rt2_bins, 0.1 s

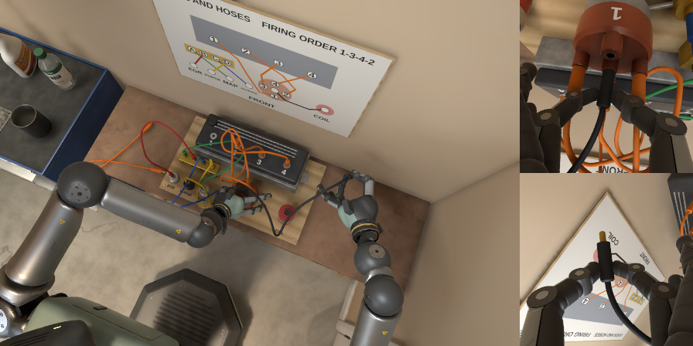R 661 -386 403, 82 38 -42, -57 51 -64, 7, tips 0 -13 143, 23 78 145, 0 11 145, -23 78 145. L 577 -112 156, 68 -10 -73, 5 100 -9, 10, tips 0 13 142, 23 -77 145, 0 -15 147, -23 -86 142. Base. Camera 329 -277 1309, 27 11 -96, 38 -92 0

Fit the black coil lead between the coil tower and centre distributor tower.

0 128 128 128 128 128 128 255 128 128 128 128 128 128 128 128 128 128 128 128 128 128 128 128 128 128 230 128 129 128 128 128 128 128 128 128 128 128 128 128 128 128
